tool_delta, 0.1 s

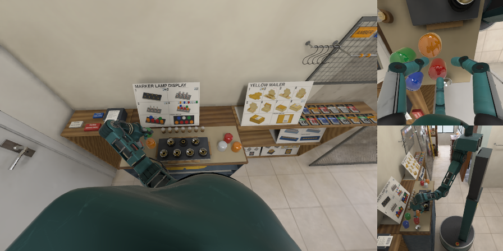R -281 666 340, 0 100 0, -55 0 -83, 53, tips 0 -35 153, 30 17 153, -30 17 152. Base. Head 25 55. Camera 759, 0 82 57, 100 0 0

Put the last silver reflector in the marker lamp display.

R461535500499499489499t500500500i500500500m500500500 B500500500 E500500
